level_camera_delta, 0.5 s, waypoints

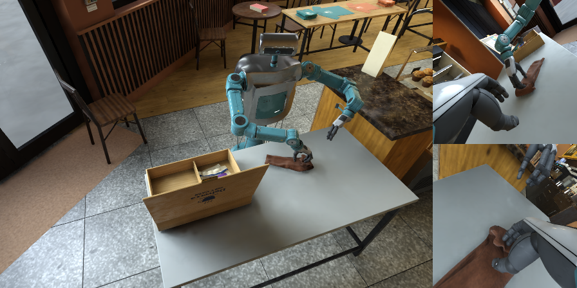R 468 1128 998, -8 100 0, 99 8 8, 44, tips 15 21 124, 20 80 123, 4 78 124. L 650 1030 1090, -21 95 -22, 66 31 69, 45, tips 15 -17 124, 21 -77 125, 4 -77 125. Base. Camera 1162, -1 70 71, 100 2 0

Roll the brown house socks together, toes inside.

R518469500498500517493t500501500i501492502m500495501 L500500500500500500501t500500500i500500500m500500500 B500500500
